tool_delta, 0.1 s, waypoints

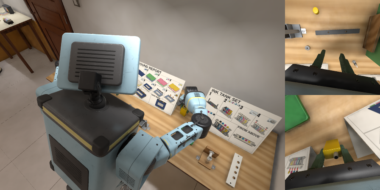R 318 971 651, 2 100 -1, -70 1 72, 47. L -222 925 791, 1 100 -1, -66 1 75, 46. Base. Camera 1037, 0 77 63, 100 1 0

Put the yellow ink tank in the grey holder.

R532511448500500516483 L500500500500500499500 B500501500
